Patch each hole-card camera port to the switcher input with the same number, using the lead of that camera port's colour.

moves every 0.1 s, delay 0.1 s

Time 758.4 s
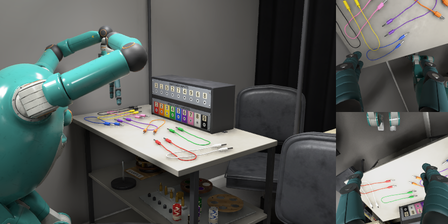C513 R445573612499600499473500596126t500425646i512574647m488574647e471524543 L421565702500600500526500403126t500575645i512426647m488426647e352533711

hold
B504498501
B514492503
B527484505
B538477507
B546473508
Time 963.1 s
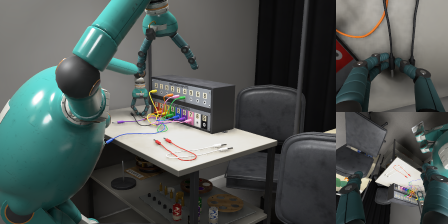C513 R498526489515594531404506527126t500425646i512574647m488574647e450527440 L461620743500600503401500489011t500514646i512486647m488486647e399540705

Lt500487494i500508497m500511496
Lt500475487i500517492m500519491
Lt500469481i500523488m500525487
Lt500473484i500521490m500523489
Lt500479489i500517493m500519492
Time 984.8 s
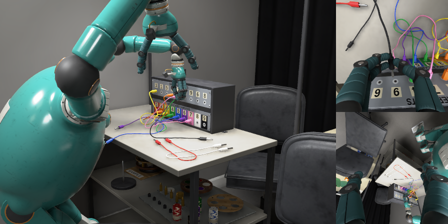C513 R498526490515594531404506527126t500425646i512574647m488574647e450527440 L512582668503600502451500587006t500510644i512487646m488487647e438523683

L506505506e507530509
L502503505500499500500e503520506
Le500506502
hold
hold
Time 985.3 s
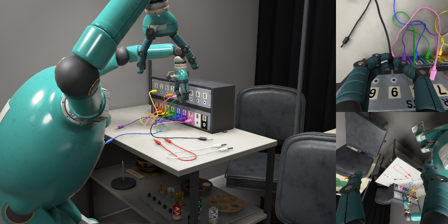C513 R498526490515594531404506527126t500425646i512574647m488574647e450526440 L515585671503600502451500587005t500510644i512487646m488487647e441534686

hold
hold
L501499501
L502499503501500499500
L501500503
hold
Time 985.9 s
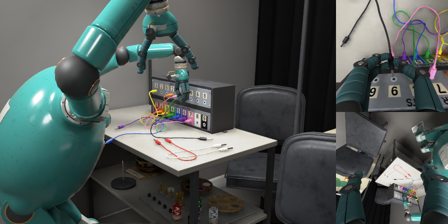C513 R498526490515594531404506527126t500425646i512574647m488574647e450527440 L516585672504600503451500587005t500510644i512487646m488487647e441534686

hold
hold
L500500501
L497500504500499500500 B499500497
L494500507500498500500 B499500493
L491500509500498500500 B500500489
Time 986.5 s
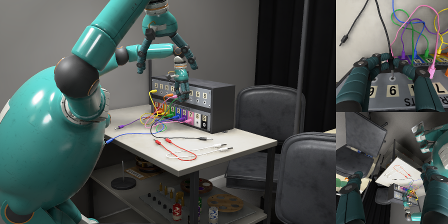C513 R498526489515594531404506527126t500425646i512574647m488574647e449527440 L515585672504600503451499587005t500510644i512487646m488487647e440534686

L489500511500497500500 B500500485
L487500514500496500500 B500500482
L485499516500496500500 B500500481
L484499516499496500500 B500500480
L483500516499496500500 B500500479
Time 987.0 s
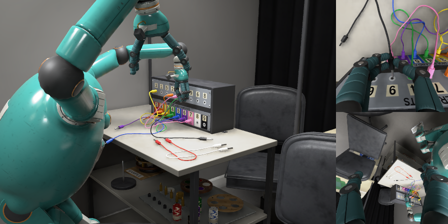C513 R493526483517594530406506534126t500425646i512574647m488574647e442527437 L515584672504600503451500587005t500510644i512487646m488487647e441533689

L484501516500496500500 B500500479
L485500515500496500500 B500500480
L486500514500496501500 B500500482
L488500513500497501500 B500500484
L491500510500498500500 B500500487
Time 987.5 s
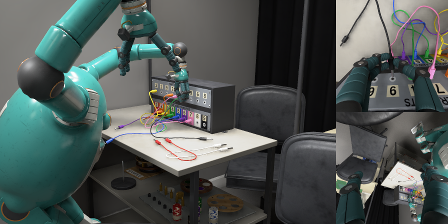C513 R487526477519594529409506540126t500425646i512574647m488574647e432527434 L515585672504600502450500587005t500510644i512487646m488487647e441533691

L493500507 B500500491
L496500505500499500500 B500500495
hold
hold
hold
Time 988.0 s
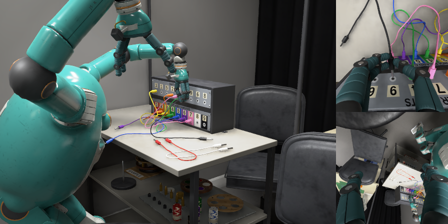C513 R484526474520594528410506543126t500425646i512574647m488574647e428527434 L515585672504600502451500587005t500510644i512487646m488487647e442533692

L501500501
L502500502
L503501502501501500500
L504500502e501495497
L504500503
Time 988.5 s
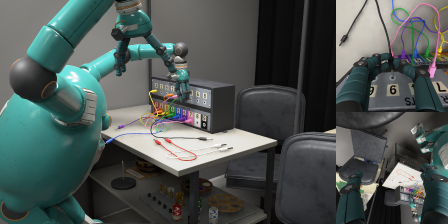C513 R484526474520594528410506543126t500425646i512574647m488574647e428527434 L516585673504600503452499588005t500510644i512487646m488487647e442533691

L504499503500500499500
L503500502
L503500503
L503500502
hold
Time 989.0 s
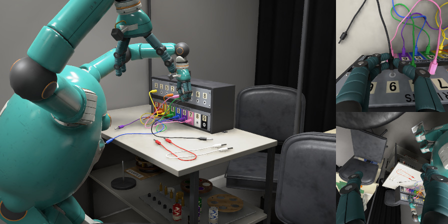C513 R484526474520594528410506543126t500425646i512574647m488574647e429527434 L518585674505600503452500588005t500510644i512487646m488487647e443532690

hold
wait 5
L504500503
L508500505
L509500507
L510501507
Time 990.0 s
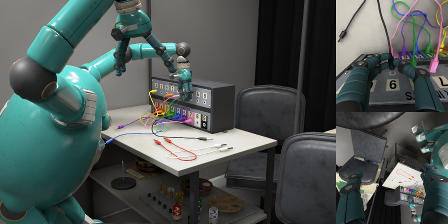C513 R484526474520594528410506543126t500425646i512574647m488574647e428527434 L519585675505600503452500588005t500510644i512487646m488487647e445532690

L510501507
L510500508
L511501508
L510501507
L509500507
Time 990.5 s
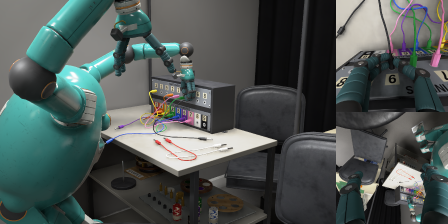C513 R484526474520594528410506543126t500425646i512574647m488574647e428527434 L523585678504600502452500588005t500510644i512487646m488487647e448532688

hold
hold
L508501506
L506501504
L501501501
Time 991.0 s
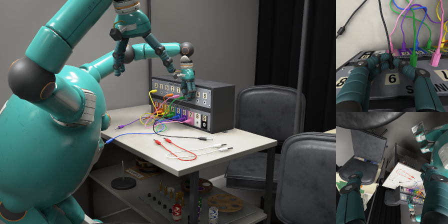C513 R484526474520594528410506543126t500425646i512574647m488574647e428527434 L523585678503600502452500588006t500510644i512487646m488487647e448532687

L499501499
L499501499
hold
hold
Lt500475485i500521490m500523489
Lt500488493i500511495m500512494
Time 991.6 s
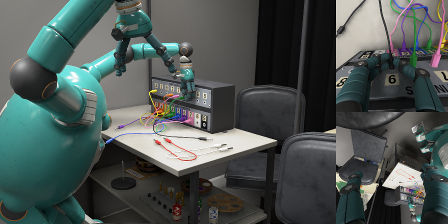C513 R484526474520594528410506543126t500425646i512574647m488574647e429527434 L523585678505600503452500588006t500510644i512487646m488487647e447532688

Lt500503500i500499499m500499499
Lt500508502i500495501m500495500
Lt500508502i500494501m500494501
Lt500508502
Lt500503500i500498500m500498500
Lt500500499
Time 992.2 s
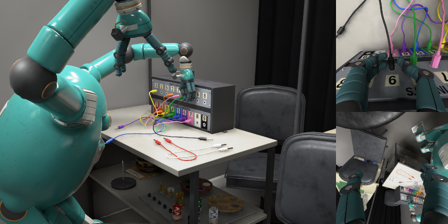C513 R484526474520594528410506543126t500425646i512574647m488574647e428527434 L523585677505600503452500588021t500520646i512482647m488482647e447532688

L500497500t500502500i500497500m500497500
L500493500t500502500m500497500
L499486499
L498477497500499500500
L493474493500496500500
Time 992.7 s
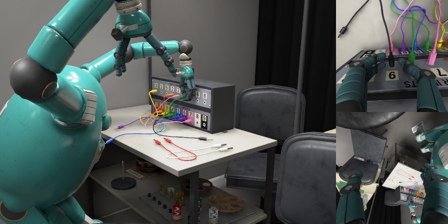C513 R484526474520594528410506543126t500425646i512574647m488574647e429527434 L522582677505600503452500588025t500522646i512479647m488479647e446531688

L485478488500493501500
L480486485500490501500
L478495483499487500500
L480499484499488500500
L486500489500492500500
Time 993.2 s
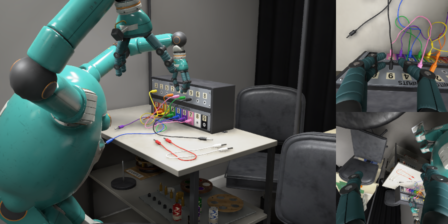C513 R484526474520594528410506543126t500425646i512574647m488574647e429527434 L513573670504600503437500578026t500522646i512479647m488479647e442528690

L493500494500495500500
hold
hold
L500500500
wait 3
B496502500
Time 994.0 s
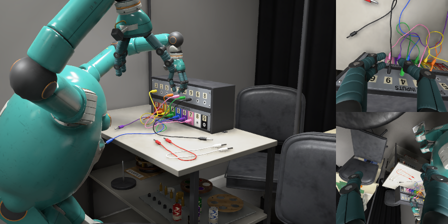C513 R484526474520594528410506543126t500425646i512574647m488574647e429527434 L510572667504600503432500574026t500522646i512479647m488479647e439527691

B485508500
B473515500
B465519500
B465519500
B475514500
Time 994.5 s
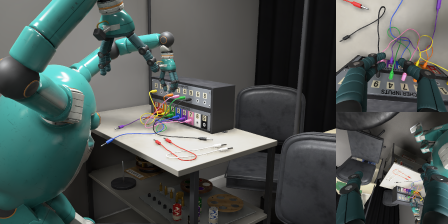C513 R471526479520594528410506543126t500425646i512574647m488574647e418527438 L497572672504600503432500574026t500522646i512479647m488479647e429527695

hold
hold
hold
hold
hold
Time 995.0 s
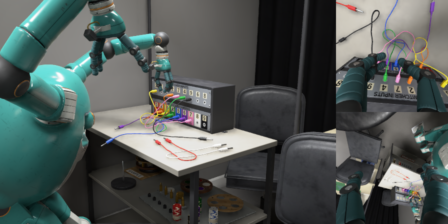C513 R468527480520594528410506543126t500425646i512574647m488574647e411527440 L493573674504600503432500574026t500522646i512479647m488479647e422527697

hold
hold
hold
hold
hold
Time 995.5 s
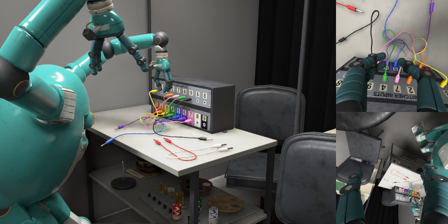C513 R467526481520594528410506543126t500425646i512574647m488574647e411527440 L493572674504600503432500574026t500522646i512479647m488479647e422527697

hold
L500500500500499500500
L500500500501498500500
L499500501501497500500
L498500501502495500500
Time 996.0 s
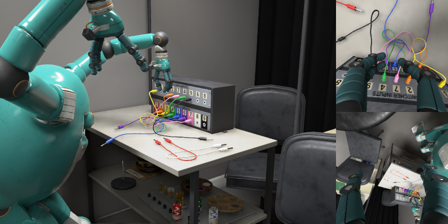C513 R467526481520594528410506543126t500425646i512574647m488574647e411527440 L493572674504600504431500572026t500522646i512479647m488479647e422527697

L498500501502493499500e497495499
L498500501503492499500
L497500503503491499500e497493498
L497500504504490499500
L496499504504488498500e496492498
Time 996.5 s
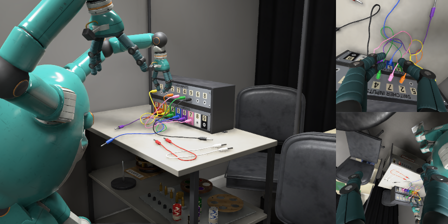C513 R467526481520594528410506543126t500425646i512574647m488574647e411527440 L491573675504599510421497561026t500522646i512479647m488479647e421525697

L495500504504487498500e495492498
L495500505504486498500e495492498
L494500507504484497500e494492498
L494500508505482496500e493491498
L492500509505481496500e492492499
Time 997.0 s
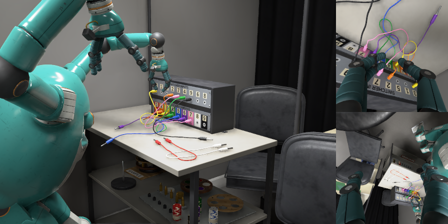C513 R467526481520594528410506543126t500425646i512574647m488574647e411527440 L489573678505598519407497537026t500522646i512479647m488479647e418521696

L491500510504481496500e491492499
L490501511504480495500e490492499
L490501512504478494500e489492499
L489500513504477493500e488492499
L487501514504476493500e487492499
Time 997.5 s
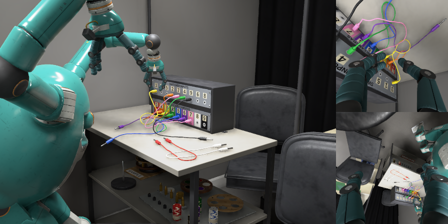C513 R467526481520594528410506543126t500425646i512574647m488574647e411527440 L483573685504596529400505498026t500522646i512479647m488479647e412516695

L486502514503475493500e486493499
L485503514503475492500e485494499
L484504514502474492500e484495500
L483504515501473491500e484496501
L482506514501473491500e483497501
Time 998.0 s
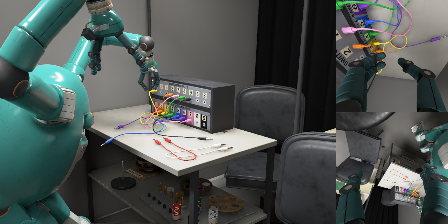C513 R467526481520594528410506543126t500425646i512574647m488574647e411527440 L475575692502594535414520453026t500522646i512479647m488479647e404513695

L481508513501473491500e483498501
L480509512500473491500e483499502
L480509510499473491500
L481511509498473491500
L481513507498473492500e483504503
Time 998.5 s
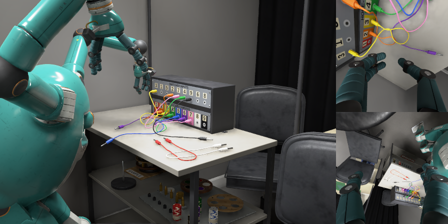C513 R467526481520594528410506543126t500425646i512574647m488574647e411526440 L465579699500594535453531418026t500522646i512479647m488479647e394512696

L481514504497473492500e484507504
L481515502496474492500e484508504
L482516501496474492500e484508504
L483517498496475493500e486509505
L484517495495476494500e487510505
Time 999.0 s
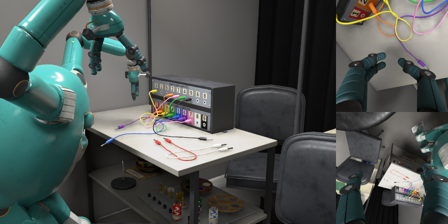C513 R467526481520594528410506543126t500425646i512574647m488574647e411527440 L455588700498596529504529404026t500522646i512479647m488479647e385515698

L486517494495477495500e488511505
L487517492495478495500e489511504
L488517490494479495500e490511504
L489516489494481496500e491511504
L491515488494482497500e493512504
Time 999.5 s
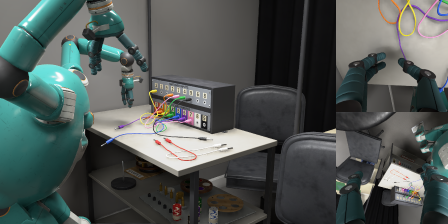C513 R467526481520594528410506543126t500425646i512574647m488574647e411527440 L447597695498598518545517412026t500522646i512479647m488479647e378521700

L492515487494483498500e494512504
L492514486495484498500e494511504
L493512486495485498500e494510503
L494511486495487499500e495509503
L495510487495488499500e496509503
